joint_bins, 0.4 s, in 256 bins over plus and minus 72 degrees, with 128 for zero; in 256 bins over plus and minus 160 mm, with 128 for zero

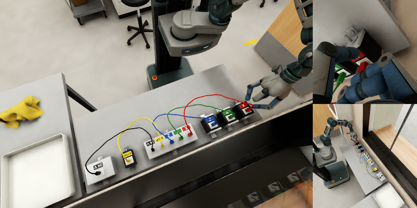R joints -69 51 34 96 31 45 -14, 555 159 89, 13 -34 -93, 98 16 8, 25, tips 0 -27 157, -17 0 122, 0 17 156, 23 0 93. Torso joints 518. Base. Camera 692 -316 717, -38 7 -92, 27 96 -4

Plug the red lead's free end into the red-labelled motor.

116 142 109 150 126 125 129 43 128 128 128 128 128 128 128 131 130 128 128 128 128 128 128 128
